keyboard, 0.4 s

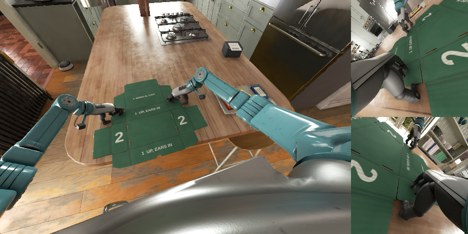R 11 556 485, -9 100 0, -99 -9 7, 28, tips 16 17 107, 16 76 108, 6 44 75. L -319 556 378, 7 100 5, -77 8 -64, 28, tips 16 -17 107, 16 -77 107, 6 -44 74. Base. Head -18 55. Camera 1475, 0 82 57, 100 0 0

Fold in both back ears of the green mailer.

R> a3 r14 s1 i1 x1 L> d3 r15 w1 x1
